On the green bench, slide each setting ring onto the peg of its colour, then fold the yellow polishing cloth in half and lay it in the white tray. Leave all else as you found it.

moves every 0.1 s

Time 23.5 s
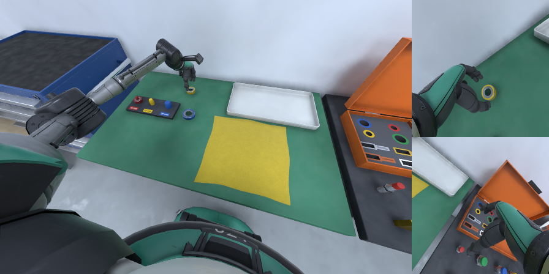C557 R629569284500600499527501596096t515488623i524605624m506606625r490540566l479539560e616497180 L477602394500600500477500403062t515491624i524414626m506415626r490460566l478461560e422555301 E516549

hold
hold
hold
L500508500
L500516500
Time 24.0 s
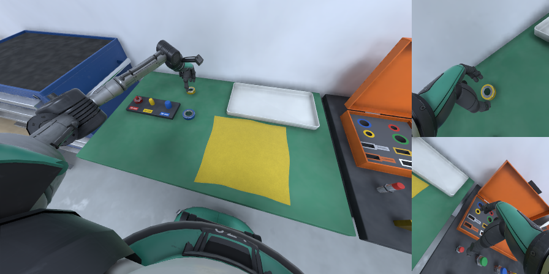C557 R630569284500600499527501596096t515488623i524605624m506606625r490540566l479539560e616497180 L477604394500600500477500403062t515492624i524414626m506415626r490460566l478461560e422555301 E516549

L500519500
L500517500
L500513500
L500509500
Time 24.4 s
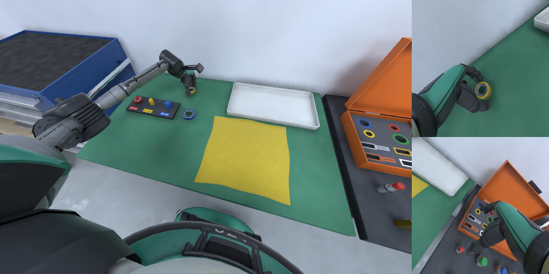C557 R630569284500600499527501596096t515488623i524605624m506606625r490540566l479539560e616497180 L477611394500600500477500403062t515492624i524414626m506415626r490460566l478461560e423558300 E516549

hold
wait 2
Lt500495500i500504500m500506500
Lt500489500i500510500m500511500
Lt500488500i500510500m500512500
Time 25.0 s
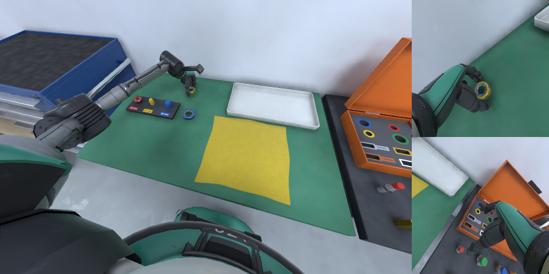C557 R630569284500600499527501596096t515488623i524605624m506606625r490540566l479539560e616497180 L477611394500600500477500403059t515490624i524416626m506416625r490460566l478461560e424558300 E516549

L499502500t500489500i500511500m500512500
L499502500t500490500i500506500m500505500
Lt500496500i500506500m501500500
Lt501497499i500503499m500503499
Lt501489498i499507499m500507498r500500498l501500498
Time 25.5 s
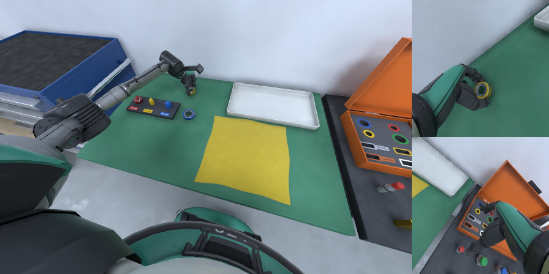C557 R629569284500600499527501596096t515488623i524605624m506606625r490540566l479539560e616497180 L477611394500600500477500403042t515484625i524427626m506426626r490460566l478461560e423558300 E516549

Lt502480496i499510498m500511497r500500497
Lt502478495i499511497l501500497
L500498500t502477495i499513497m500512497r500500497l501500497
L500491500r500500497
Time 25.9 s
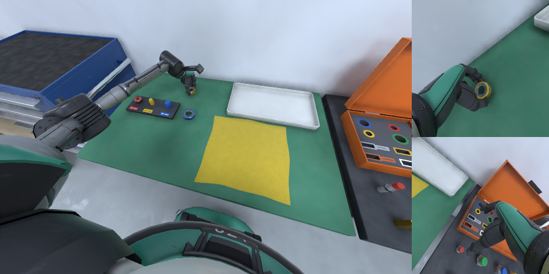C557 R630569284500600499527501596096t515488623i524605624m506606625r490540566l479539560e616497180 L477611394500600500477500403039t515482624i525429625m507428626r490460562l479461556e423558300 E516549

L500480500l500500498
L499469500m499512496r500500497l500500498
L498461498
L494454496500499500500t501479495i498511497r500499497l500499498
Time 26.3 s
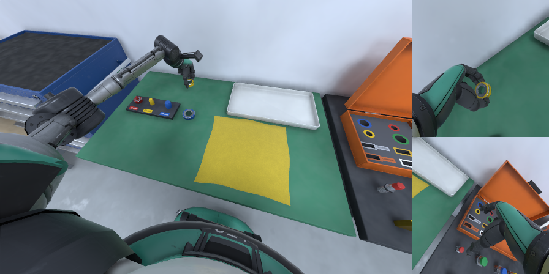C557 R630569284500600499527501596096t515488623i524605624m506606625r490540566l479539560e616497180 L476597393500600500477500403039t515482624i525429625m506429626r490460559l479461554e421555301 E516549

L483458491500498500500
L471468484500497500500e469487489
L461481478i498510498m500511497r500499498l500499498e461489481
L456492476499498500500t502477495i499511498e459491475
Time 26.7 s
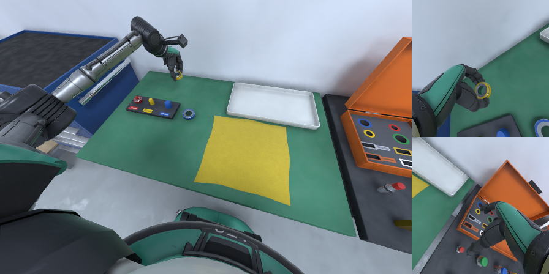C557 R629569284500600499527501596096t515488623i524605624m506606625r490540566l479539560e616497180 L463585386500600501481501402039t515483624i524429625m506429626r490459557l478459552e409549296 E516549

L454498475499497500500e460490471
L454500475499497500500m500511496r500499499l500499499
L456500476499498500500t502478496
L459501477499498500500t502479496i498510497r499498499
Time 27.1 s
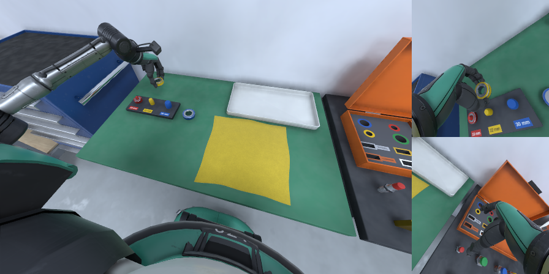C557 R630569284500600499527501596096t515488623i524605624m506606625r490540566l479539560e616497180 L444585376500600501485501401039t515483624i525429626m506429626r490458556l478458551e393544283 E516549

L466502481499498499500t502480497i498510498m500510497
L473503485499498499500i498509498
L481504490
L489504494500499500500t501480496
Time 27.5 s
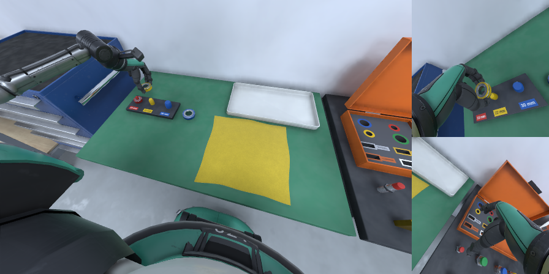C557 R630569284500600499527501596096t515488623i524605624m506606625r490540566l479539560e616497180 L433587370501600500487500401039t515483625i524429626m506429626r489457555l478458551e385538273 E516549

L495503497
L498501499t501482496m500509497
Li499509498
Lt501482497
